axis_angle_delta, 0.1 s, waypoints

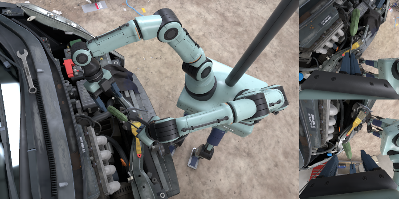R 312 -411 1083, 12 51 -85, -97 25 1, 70. L 356 -255 1054, -16 -39 -91, -97 22 7, 5. Camera 687 -155 1982, -45 -13 -89, -43 90 9

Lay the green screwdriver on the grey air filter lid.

right position: 0.9 1.1 0.6; rotation: 0.85 -0.42 0.30 2.6
left position: -0.4 -1.4 0.1; rotation: -0.99 0.02 0.14 0.5; gripper: 0.0
